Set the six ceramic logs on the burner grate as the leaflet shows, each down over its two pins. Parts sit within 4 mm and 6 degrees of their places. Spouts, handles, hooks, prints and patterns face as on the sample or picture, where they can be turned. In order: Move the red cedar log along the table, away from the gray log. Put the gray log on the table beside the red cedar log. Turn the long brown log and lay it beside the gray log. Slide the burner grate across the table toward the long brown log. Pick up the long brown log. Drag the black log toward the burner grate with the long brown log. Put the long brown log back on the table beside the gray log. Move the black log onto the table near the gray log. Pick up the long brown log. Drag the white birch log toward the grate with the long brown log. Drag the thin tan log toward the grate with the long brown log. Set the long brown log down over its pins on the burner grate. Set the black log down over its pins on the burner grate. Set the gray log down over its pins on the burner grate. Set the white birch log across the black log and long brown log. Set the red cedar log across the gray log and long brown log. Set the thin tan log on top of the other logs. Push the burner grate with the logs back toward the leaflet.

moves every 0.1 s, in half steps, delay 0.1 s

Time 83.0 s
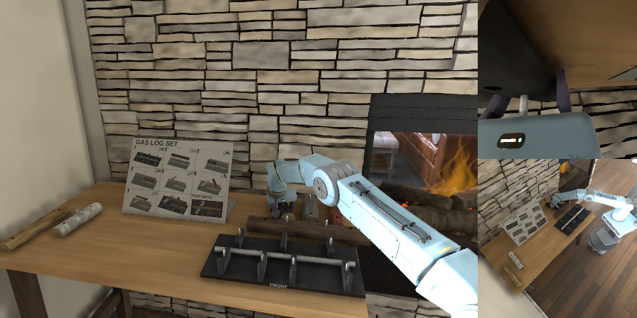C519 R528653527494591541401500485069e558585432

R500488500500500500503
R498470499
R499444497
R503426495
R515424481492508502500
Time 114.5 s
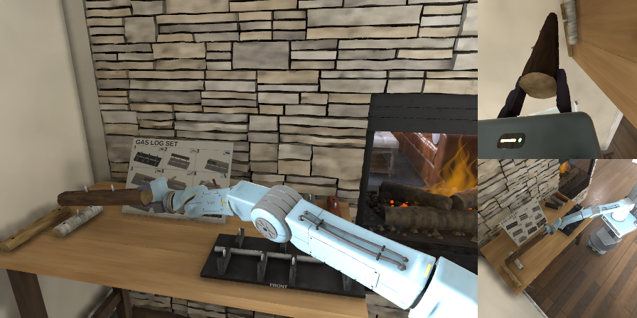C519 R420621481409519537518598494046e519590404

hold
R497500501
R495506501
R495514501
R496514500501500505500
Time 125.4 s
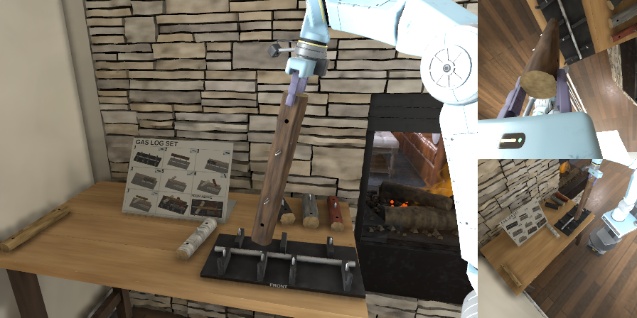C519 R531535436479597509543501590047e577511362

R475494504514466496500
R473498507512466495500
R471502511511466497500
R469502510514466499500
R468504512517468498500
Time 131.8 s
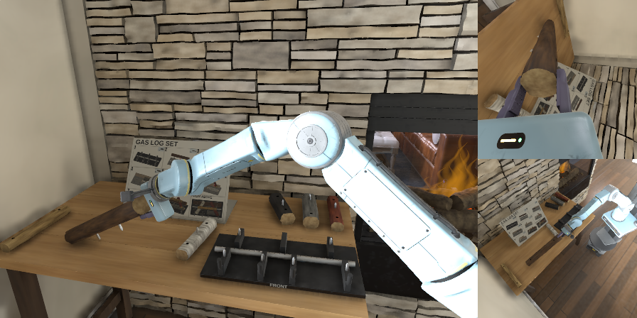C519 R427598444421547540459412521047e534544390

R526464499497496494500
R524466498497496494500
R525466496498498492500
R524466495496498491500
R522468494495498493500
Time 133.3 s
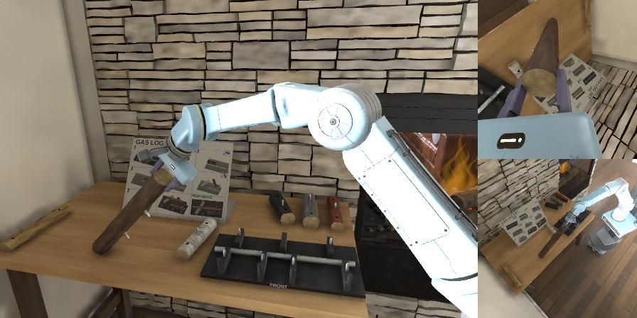C519 R443581442435571527436429530047e542532381

hold
R500492500
R503486499501500503500
R505478499500500500500
R506474497500502500500
R507470495499502497500
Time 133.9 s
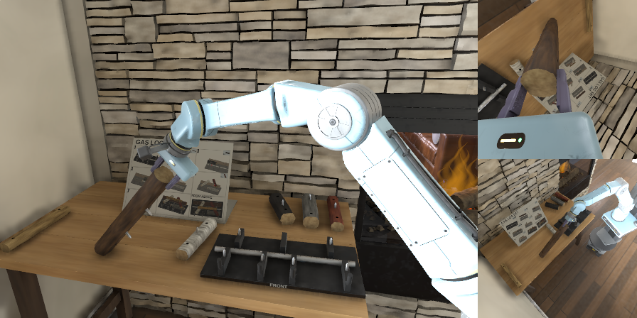C519 R444578441437573526434432531047e542532381

R510468494497500494500
R513468498497500494500
R513468498497502494500
R514468496495502493500
R514468496495500493500
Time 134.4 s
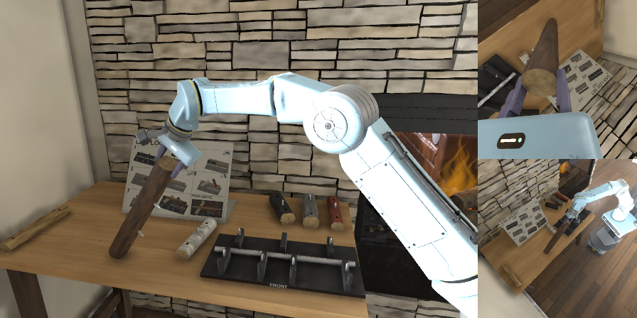C519 R447571440447582523426442536047e540533379

R513472501498500492500
R513474501498502492500
R513476501495502493500
R515476502495502493500
R514480503499502495500
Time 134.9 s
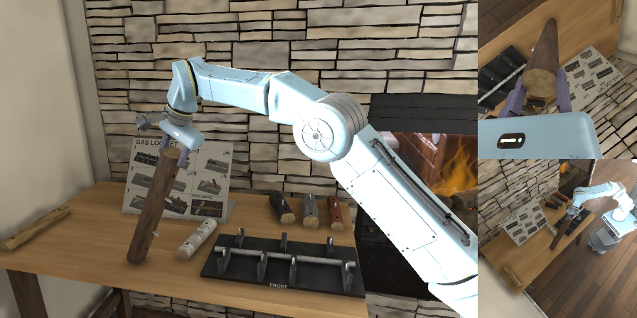C519 R452565439459590517420456540047e536537381

R511484502498500496500
R509488501498500496500
R509492501498502496500
R504492500
R502492501501500503500
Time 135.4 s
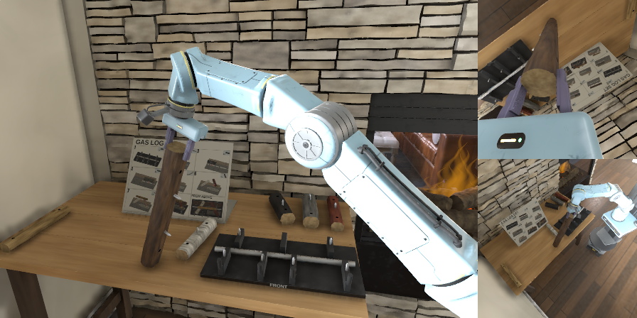C519 R455563439466593515418463543047e534541384

R503494502
hold
hold
R500494500500500500500
R497498501502500501500
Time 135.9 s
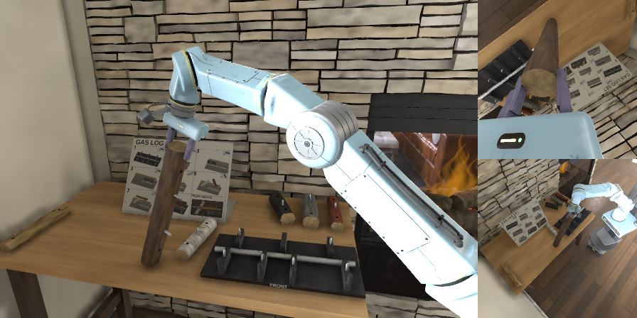C519 R455563439466593514417463543047e534541384

R496500502502500504500
R498498499501500505500
R503498499499500502508
R500498500
R499496502
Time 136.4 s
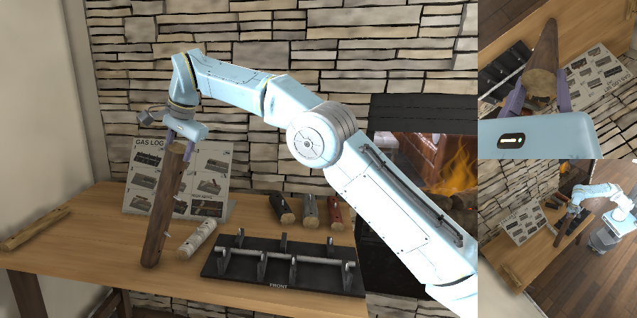C519 R455564439465593514418463543047e534541384

R500498500
hold
R500502500
R497506501
R496508502
R494512503
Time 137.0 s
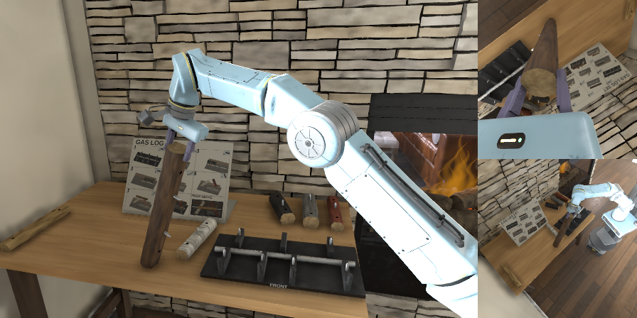C519 R455564439465592515418462543047e534541384

R493516505
R493518505
R493520505
R491520504
hold
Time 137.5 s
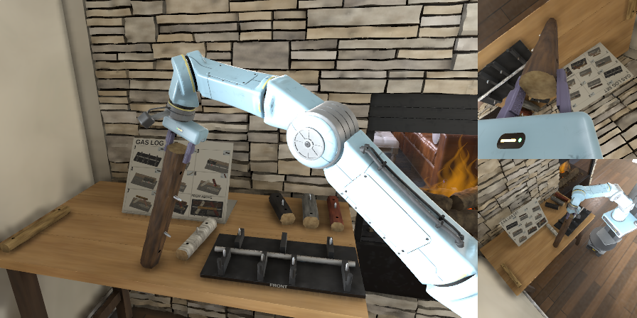C519 R454565439465593515418463543047e534541384

R495510504502500501490
hold
R495506504
hold
hold
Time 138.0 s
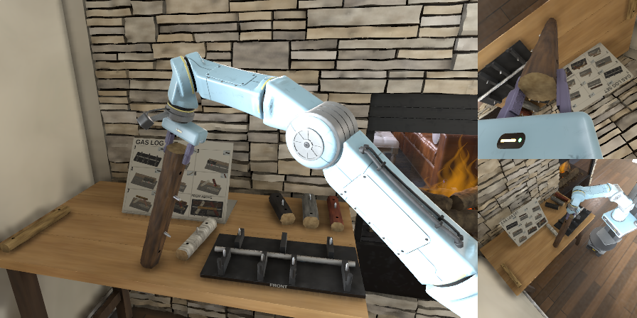C519 R454566439466593515418463543047e533541384

hold
hold
hold
R500496500502500504500
hold
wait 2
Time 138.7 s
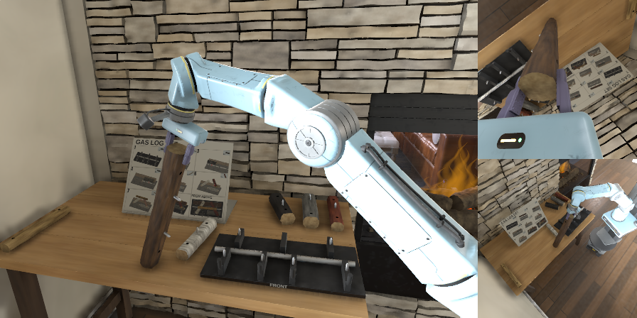C519 R454566439465593515418462543047e534540383

R500496500502500504500
hold
hold
hold
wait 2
R499500502498500499510
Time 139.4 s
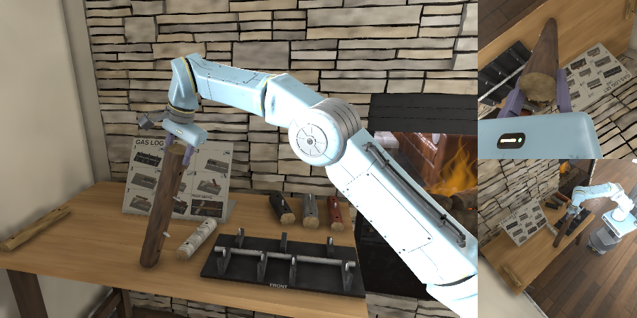C519 R454566439465592516418461542047e535539383

R498504503498500496500
R497510505
R495508504
hold
R497504501500500500489
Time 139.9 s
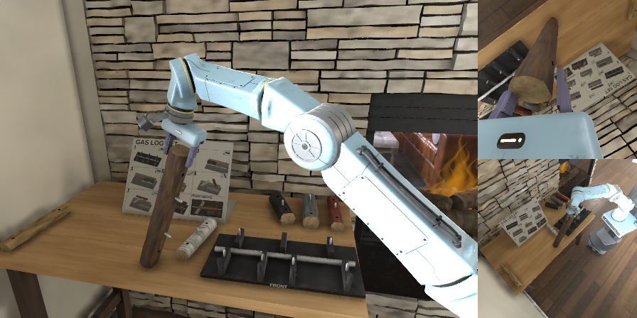C519 R454567440466593515417463543057e533542385

R499506502
R497506501
hold
R497504501
hold
R500502500
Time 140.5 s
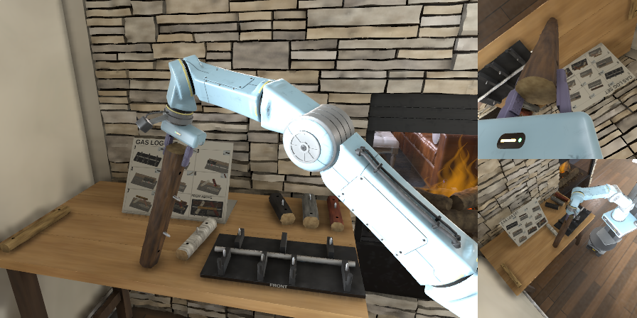C519 R453567440466593515417463543047e532542385

R500498500500500500490
R500496500500500500490
R503496499500500500490
R503496499
R501494498
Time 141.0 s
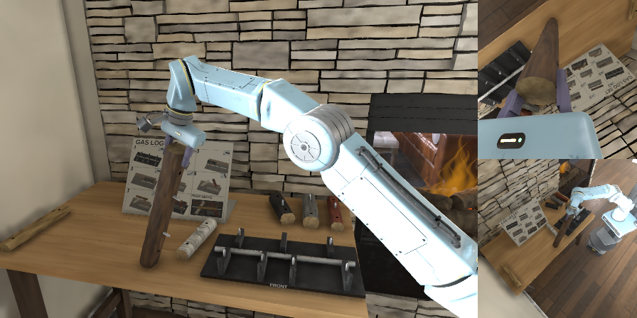C519 R453567440466593514417463543047e533542385

hold
hold
hold
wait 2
R502490501
R502484501500500500500
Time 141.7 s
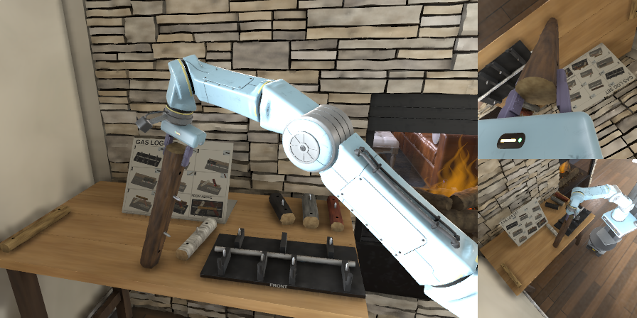C519 R453567440467593514417464543046e532543385

R499486502
R495490501502500504500
R493490500501500505500
R492490498501502505500
R488494500503502506500
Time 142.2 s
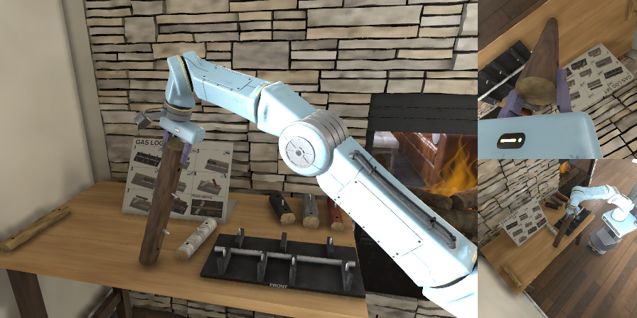C519 R453565440466593514417464543046e531545386

R487490499505502507500
R484488500505502507500
R481490501504502509500
R477496500505502512500
R475496499506502513500
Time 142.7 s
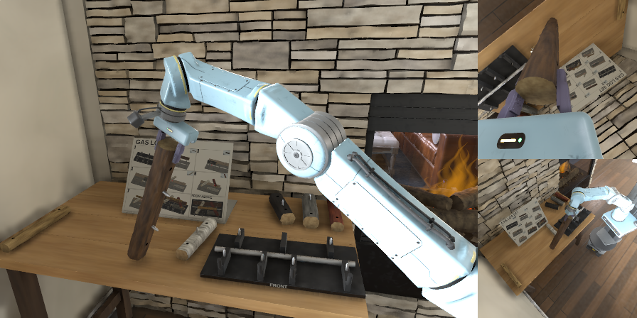C519 R448564440460590518421457543046e530546385

R473498498507504511500
R470504499507504511500
R469512498508502514500
R470514496509502517500
R472518496509502517500
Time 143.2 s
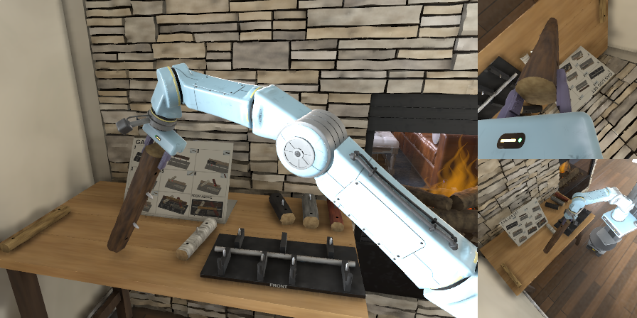C519 R439567440451583526428444542047e529544382

R472520496508500514500
R472524496508500514500
R471526497510502515500
R472530496511502518500
R474532497511500518500
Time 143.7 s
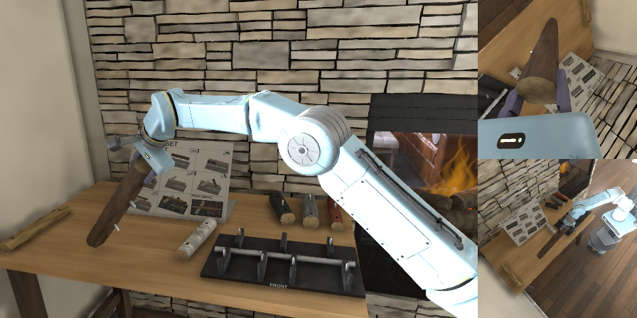C519 R431575440440573533437432538047e530542379

R474536497512500519500
R473540494512500519500
R473546491511498520500
R474548492511498520500
R476554493513500521500
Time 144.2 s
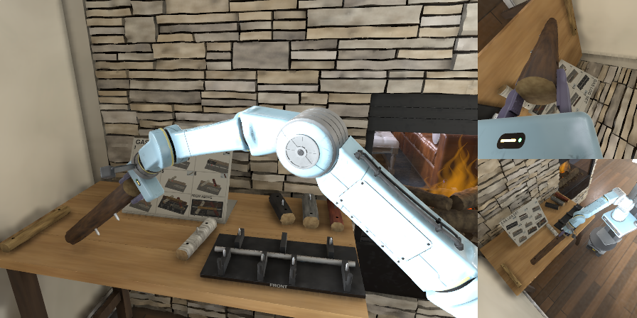C519 R423587438428558539450418530047e528542377

R474556490515500522500
R475558488515500522500
R476560489514498524500
R477562487514498524500
R478562490513498521500
